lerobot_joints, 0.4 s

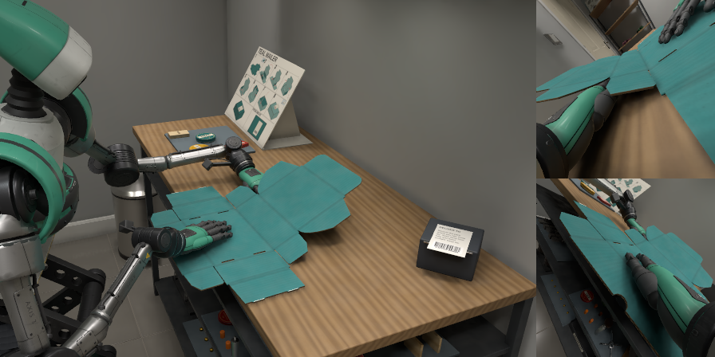R joints 20 25 -51 126 11 -53 15, 389 81 729, 19 27 -94, 64 69 33, 34, tips 55 104 74, 27 147 92, 5 159 95, -18 149 91, -40 125 82. L joints 38 35 -4 69 94 -80 -79, 580 279 732, 16 -39 -91, -35 84 -42, 29, tips 55 -104 75, 26 -142 98, 4 -153 102, -18 -145 97, -40 -123 85. Torso joints 161. Base. Camera 353 -1024 1452, 17 89 -42, 98 -18 1
{"right_j1.pos": 20.0, "right_j2.pos": 25.2, "right_j3.pos": -51.1, "right_j4.pos": 125.9, "right_j5.pos": 11.1, "right_j6.pos": -53.1, "right_j7.pos": 15.3, "right_grip.pos": 35, "right_thumb_x.pos": 55.5, "right_thumb_y.pos": 103.8, "right_thumb_z.pos": 74.3, "right_index_x.pos": 26.7, "right_index_y.pos": 146.8, "right_index_z.pos": 92.2, "right_middle_x.pos": 4.6, "right_middle_y.pos": 158.5, "right_middle_z.pos": 95.5, "right_ring_x.pos": -17.6, "right_ring_y.pos": 149.4, "right_ring_z.pos": 91.5, "right_little_x.pos": -40.2, "right_little_y.pos": 125.1, "right_little_z.pos": 82.3, "left_j1.pos": 37.9, "left_j2.pos": 34.6, "left_j3.pos": -4.4, "left_j4.pos": 69.3, "left_j5.pos": 93.6, "left_j6.pos": -79.8, "left_j7.pos": -78.9, "left_grip.pos": 30, "left_thumb_x.pos": 55.2, "left_thumb_y.pos": -103.8, "left_thumb_z.pos": 75.0, "left_index_x.pos": 26.5, "left_index_y.pos": -142.2, "left_index_z.pos": 98.5, "left_middle_x.pos": 4.3, "left_middle_y.pos": -152.9, "left_middle_z.pos": 102.1, "left_ring_x.pos": -18.0, "left_ring_y.pos": -144.6, "left_ring_z.pos": 97.0, "left_little_x.pos": -40.1, "left_little_y.pos": -122.5, "left_little_z.pos": 85.5, "t1.pos": 161.0, "forward.pos": 0.0, "left.pos": 0.0, "turn_left.pos": 0.0}

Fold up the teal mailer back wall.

{"right_j1.pos": 21.7, "right_j2.pos": 24.4, "right_j3.pos": -51.6, "right_j4.pos": 123.9, "right_j5.pos": 13.7, "right_j6.pos": -56.5, "right_j7.pos": 14.9, "right_grip.pos": 18, "right_thumb_x.pos": 55.5, "right_thumb_y.pos": 103.8, "right_thumb_z.pos": 74.2, "right_index_x.pos": 26.7, "right_index_y.pos": 141.4, "right_index_z.pos": 98.6, "right_middle_x.pos": 4.4, "right_middle_y.pos": 146.8, "right_middle_z.pos": 109.1, "right_ring_x.pos": -17.8, "right_ring_y.pos": 141.1, "right_ring_z.pos": 102.3, "right_little_x.pos": -39.1, "right_little_y.pos": 119.6, "right_little_z.pos": 88.0, "left_j1.pos": 42.0, "left_j2.pos": 32.1, "left_j3.pos": -7.2, "left_j4.pos": 67.7, "left_j5.pos": 91.4, "left_j6.pos": -78.8, "left_j7.pos": -77.2, "left_grip.pos": 31, "left_thumb_x.pos": 56.1, "left_thumb_y.pos": -103.7, "left_thumb_z.pos": 74.0, "left_index_x.pos": 26.4, "left_index_y.pos": -144.0, "left_index_z.pos": 95.5, "left_middle_x.pos": 4.3, "left_middle_y.pos": -152.9, "left_middle_z.pos": 102.1, "left_ring_x.pos": -18.1, "left_ring_y.pos": -144.5, "left_ring_z.pos": 97.0, "left_little_x.pos": -40.2, "left_little_y.pos": -122.5, "left_little_z.pos": 85.5, "t1.pos": 160.6, "forward.pos": 0.1, "left.pos": 0.0, "turn_left.pos": 0.0}
